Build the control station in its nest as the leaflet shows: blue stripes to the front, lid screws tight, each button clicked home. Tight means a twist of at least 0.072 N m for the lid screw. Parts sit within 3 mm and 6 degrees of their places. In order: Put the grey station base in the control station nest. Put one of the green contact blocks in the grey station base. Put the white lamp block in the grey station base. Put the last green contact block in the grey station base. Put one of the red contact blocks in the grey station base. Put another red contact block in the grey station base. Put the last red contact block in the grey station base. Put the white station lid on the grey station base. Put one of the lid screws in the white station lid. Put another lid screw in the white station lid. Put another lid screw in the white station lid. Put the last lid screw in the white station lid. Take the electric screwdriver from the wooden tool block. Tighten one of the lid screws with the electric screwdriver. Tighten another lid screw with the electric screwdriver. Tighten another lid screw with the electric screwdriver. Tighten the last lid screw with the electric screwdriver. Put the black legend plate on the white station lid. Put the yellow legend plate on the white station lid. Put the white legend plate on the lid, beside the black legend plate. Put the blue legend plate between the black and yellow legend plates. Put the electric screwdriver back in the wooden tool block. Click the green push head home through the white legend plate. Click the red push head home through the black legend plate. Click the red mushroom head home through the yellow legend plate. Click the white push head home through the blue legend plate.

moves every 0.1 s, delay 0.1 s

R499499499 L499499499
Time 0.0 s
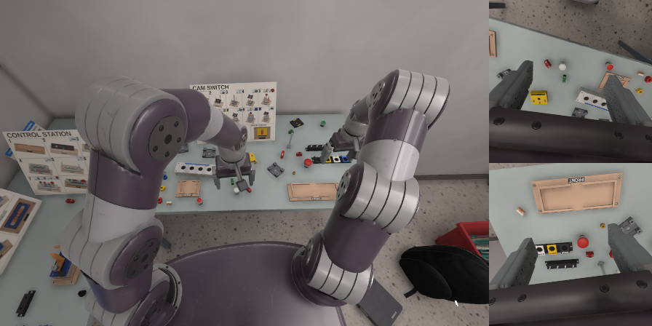C556 R579668365499600499401499489094e559562320 L485656333500600500401500488094e462547293

L491498500
L479496502500500500482
L465494504
L454492506
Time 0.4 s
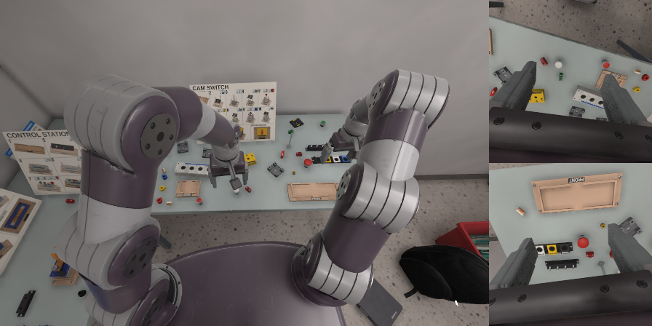C556 R579668365499600499401499489094e559562320 L479655334500600499401500489076e460547292

L447492507
L445493507
L445494507
L445494507
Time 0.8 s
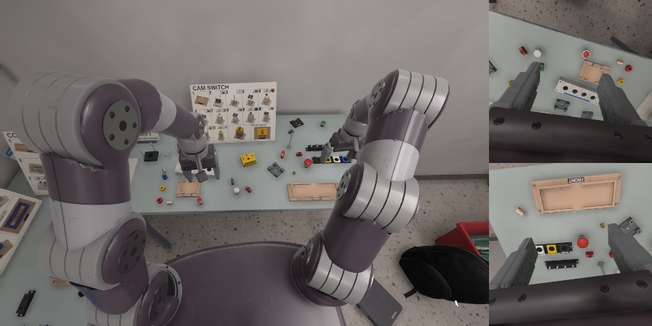C556 R579668365499600499401499489094e559562320 L458653338501600499401501488076e450544292

L445495508
L445497508
L445500508
L445503508
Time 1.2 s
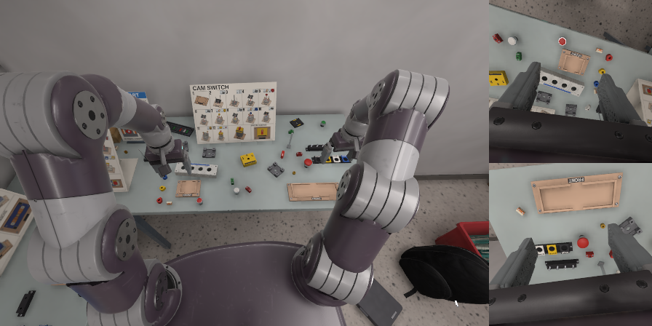C556 R579668365499600499401499489094e559562320 L435651342501600499401501488076e440544293

L445505507
L445506507
L445507507
L446508507
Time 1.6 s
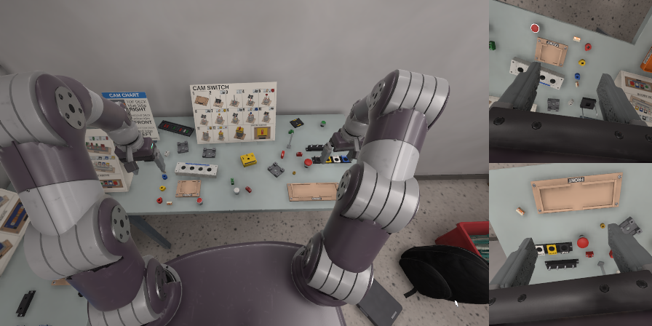C556 R579668365499600499401499489094e559562320 L413654346501600499401501488076e429548297

L448508507
L451508507
L460507506
L472505504501499501500
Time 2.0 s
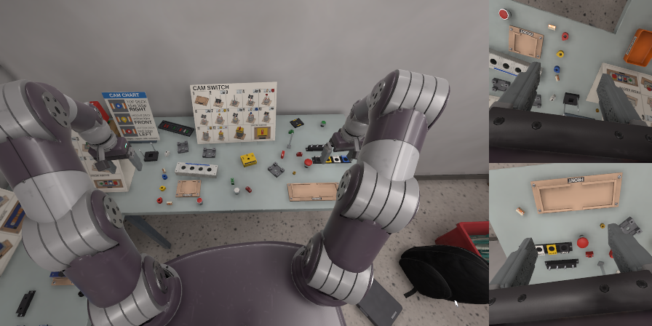C556 R579668365499600499401499489094e559562320 L392657349501600499401501488076e418555302

L484502502
L494500500
hold
hold
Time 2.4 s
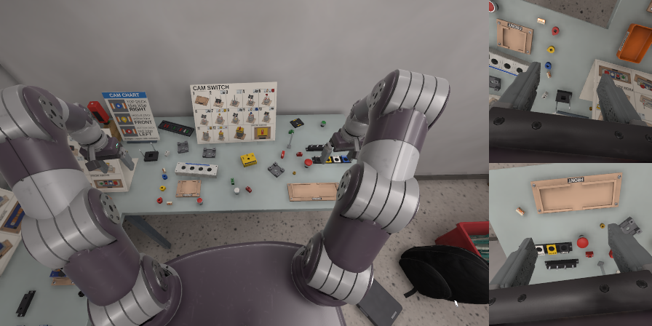C556 R579668365499600499401499489094e559562319 L386658350501600500401501488076e414558303

hold
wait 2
L500499498
hold
hold
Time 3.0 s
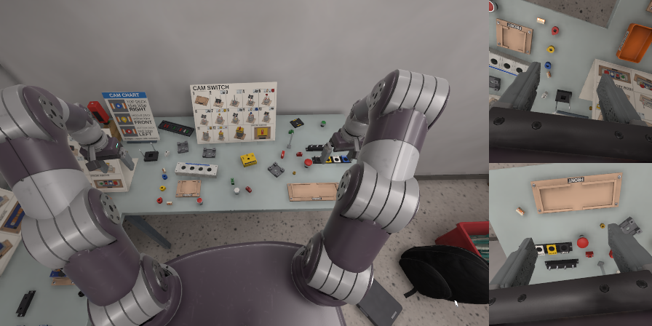C556 R579668365499600499401499489094e559562319 L386658350500600500401500488076e414558303

R500499499500500500460
R500499499500500500460
R500499499500500500461
hold
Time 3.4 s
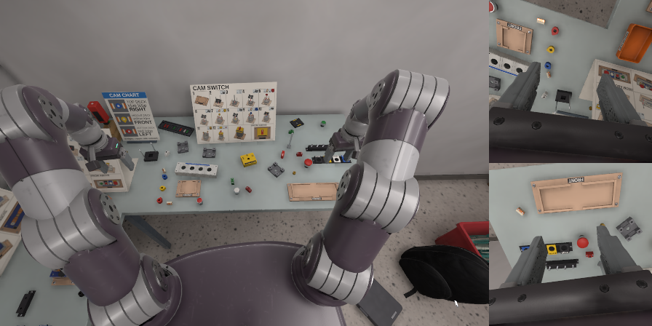C556 R579668365499600499401499489054e559562320 L386658350500600500401500488076e414557303

hold
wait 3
R500499498
R500498497
hold
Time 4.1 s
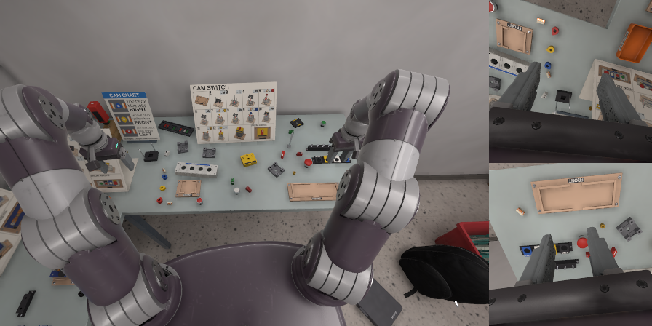C556 R579668365499600499401499489044e559562319 L386658350500600500401500488076e414557303

hold
hold
B501500500
B505500498
B514500494
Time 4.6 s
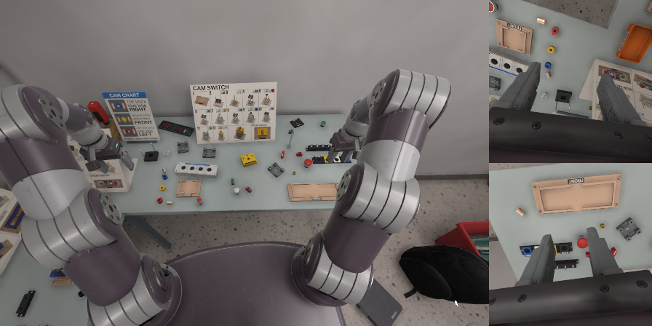C556 R579668365499600499401499489044e559562319 L386658350500600500401500488076e414557303

B524500491
B533500488
B541499485
B548499481
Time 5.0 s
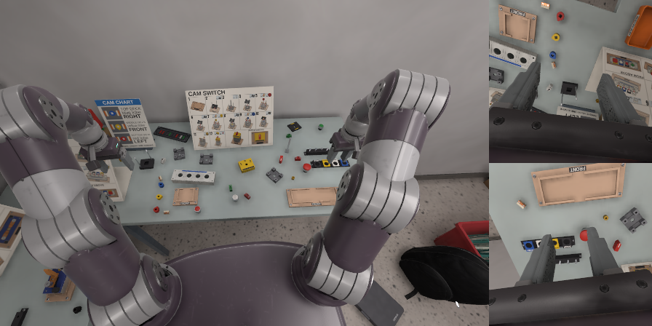C556 R579668366499600499401499489044e559562319 L386658351500600500401500488076e414558302

B553499479
B557499478
B559499478
B560499477
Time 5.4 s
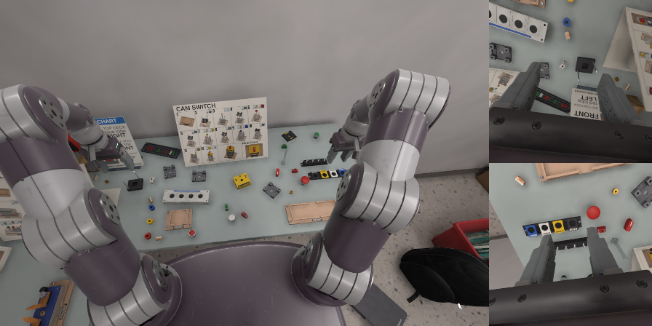C556 R579668365499600499401499489044e559562317 L386658350500600500401500488076e414558300

B560498477
B558498478
B554499479
B549499481
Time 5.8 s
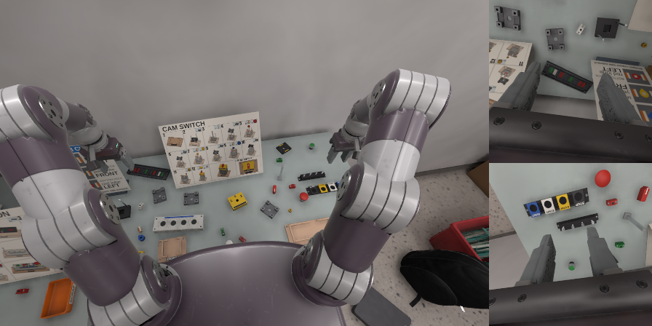C556 R579668364499600499401499489044e559562316 L386659350500600500401500488076e414557299

B542499484
B534500487
B525500490
B516500494
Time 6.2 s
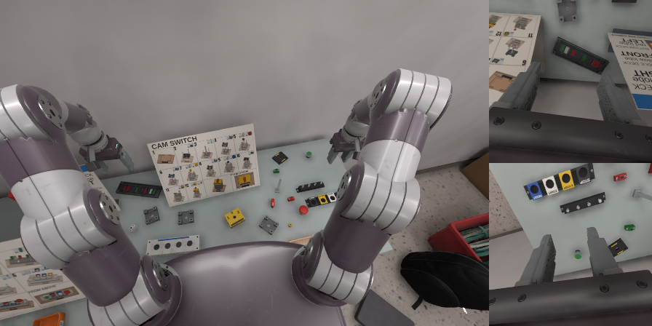C556 R579668364499600499401499489044e559561316 L386658349500600500401500488076e414557299

hold
hold
hold
R489505504 L499510500500491500500 B500500500
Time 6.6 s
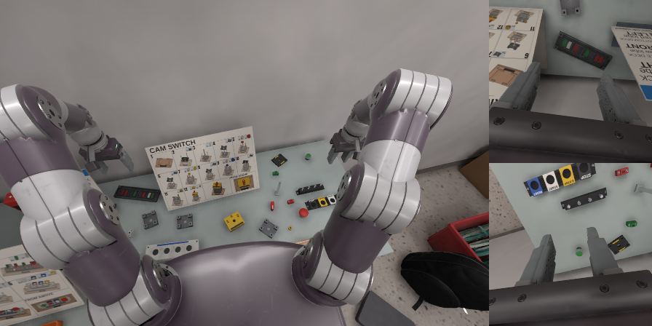C556 R579668364499600499401499489044e559561319 L386658349500600500401500488076e414557302

R476514513 L498524504500481500500
R465522520500501500500 L495539508500472500500
R459526521 L492549508500467500500
R457529519501501500500 L490554506501466500500
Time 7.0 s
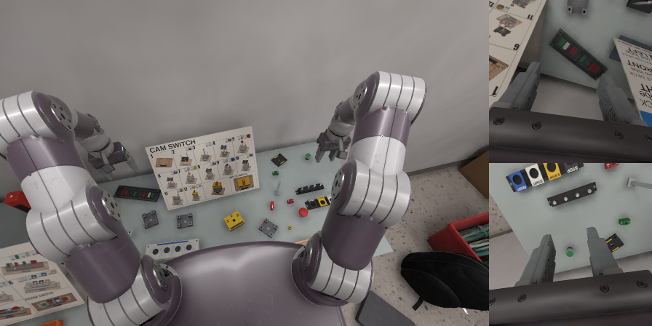C556 R568675371500600499401500489044e555565324 L385670352500600499409500458076e411563307

R458531517 L488554505501467501500
R461534517501501500500 L485552507501465501500
R462538518 L483550510501463501500
R464540518502501501500 L481546511501463501500
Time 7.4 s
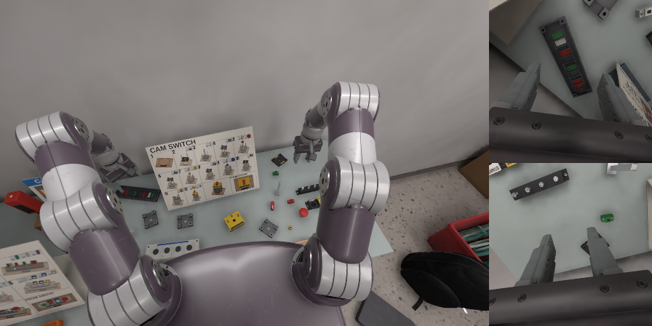C556 R551689379501600498400501491044e546576334 L379694355500600499442499418076e404581316

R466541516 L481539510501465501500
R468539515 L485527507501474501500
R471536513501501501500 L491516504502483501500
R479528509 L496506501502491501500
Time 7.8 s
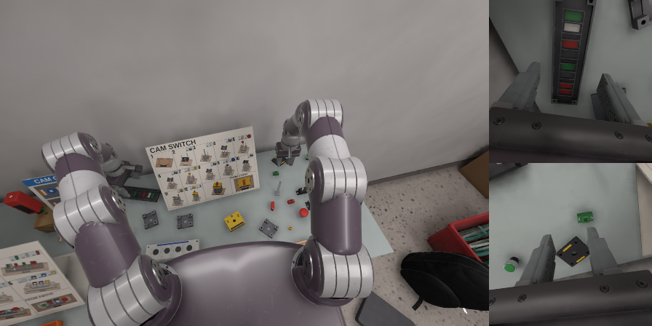C556 R537707385500600499400500492044e538592341 L373709359500600499483499401076e399599319

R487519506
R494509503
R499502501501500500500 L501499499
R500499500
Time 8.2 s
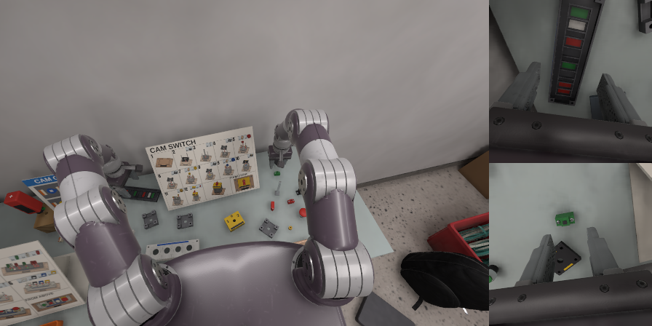C556 R532714388500600499400500492044e534602343 L372710359500600500488500401076e398601320

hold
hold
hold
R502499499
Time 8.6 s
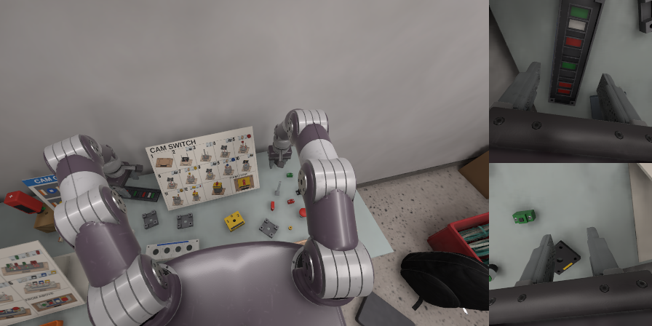C556 R531714388500600500400500492044e533602343 L372710359500600500488500401076e399601320

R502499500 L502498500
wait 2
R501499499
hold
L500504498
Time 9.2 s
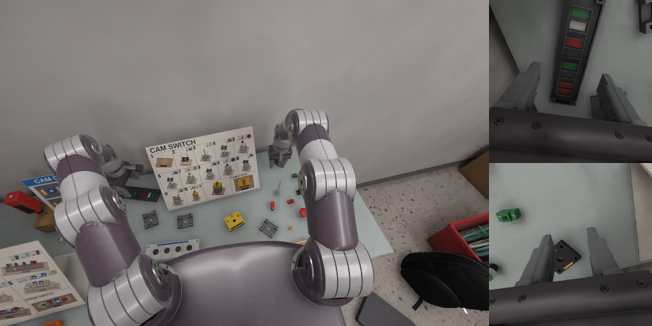C556 R532714388500600500400500492044e534602343 L372710359500600500488500401076e399601320

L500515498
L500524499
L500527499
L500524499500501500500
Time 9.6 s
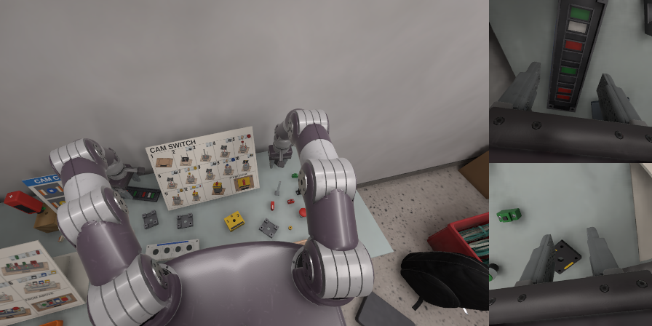C556 R532714388500600500400500492044e534602344 L372716359500600500488500401076e398607320

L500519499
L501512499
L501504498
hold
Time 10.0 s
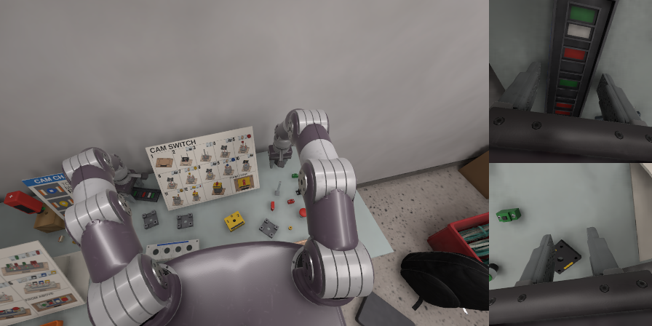C556 R532714388500600500400500492044e534602343 L372725359500600499487499401076e398615320

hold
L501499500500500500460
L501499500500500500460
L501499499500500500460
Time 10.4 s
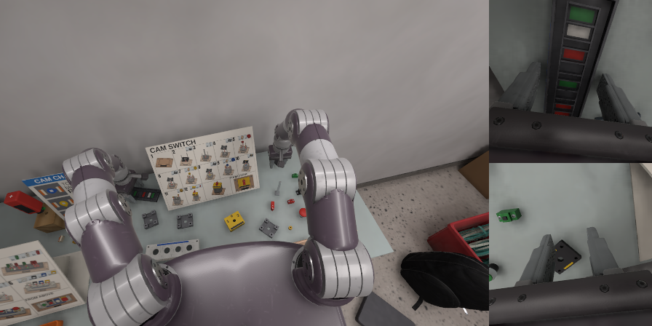C556 R532714388500600500400500492044e534602344 L371725359500600500487500401071e398616321

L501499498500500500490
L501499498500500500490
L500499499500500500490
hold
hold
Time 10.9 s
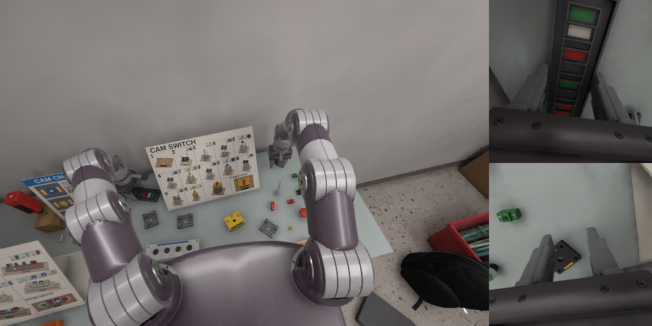C556 R532714388500600500400500492044e534602344 L371725359500600500487500401057e398616321

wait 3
R509497496500501500500 L501495499
R519494494 L501490499
R531493492500502500500 L501482499
R538495489500503500500 L502477498500502500500
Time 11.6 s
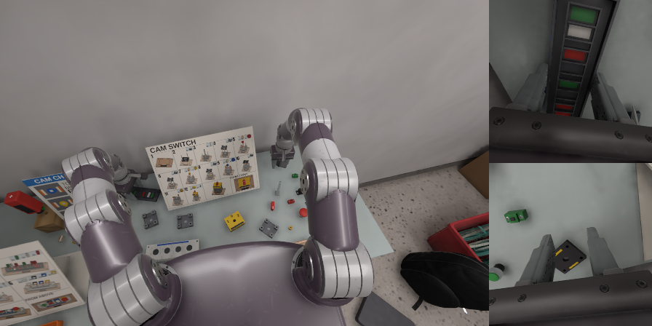C556 R536713387500600500400500493044e536600343 L372724359500600500487500401057e398614320

R538498489500503500500 L507478494500513500500
R533502491500503500500 L512481490500525500500
R524504493 L514480488500534500500
R516503495 L516479486499539500500
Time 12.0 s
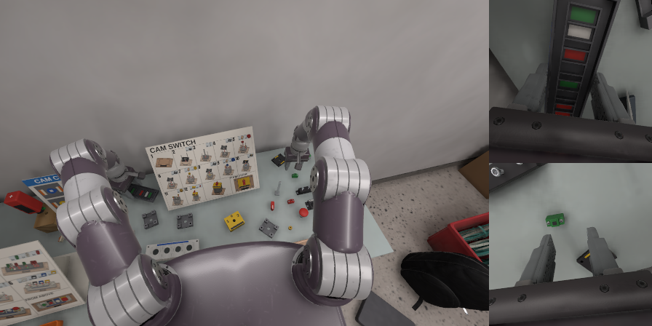C556 R550712384500600500400500498044e545598342 L374715357500600500469500405057e398604320

R508501497 L517477483499540500500
L518475480499540500500
L519471476499540499500
L520468472499539499500
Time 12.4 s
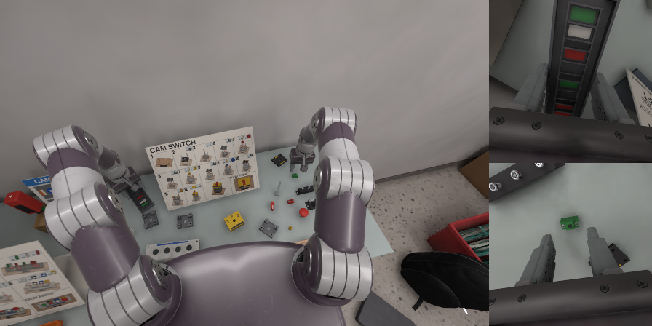C556 R554713383500600500400500498044e548599341 L380706351499600500421500438057e402590317

L520466466499533500500
L518465462499524500500
L515466458499509499500
L515469456499497499500
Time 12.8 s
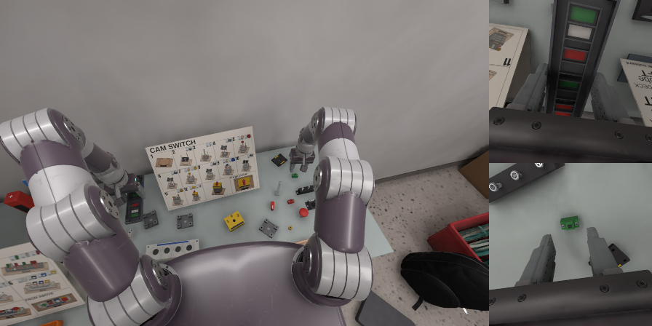C556 R554713383500600500400500498044e548599342 L388692337499600501402499482057e407572309

L525477462499493499500
L538485472
R501499499 L548495487499504500500
L553504498499513500500
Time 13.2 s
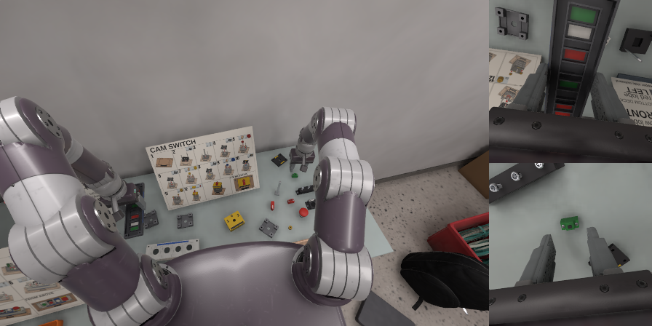C556 R554713383500600500400500498044e548599342 L399682322500600500403500477057e413560300

Re500500499 L555510506500518499500e530504521
L554512510500519499500e532507523
L553513512500520499500e535512522
L553514513500522499500e537514519
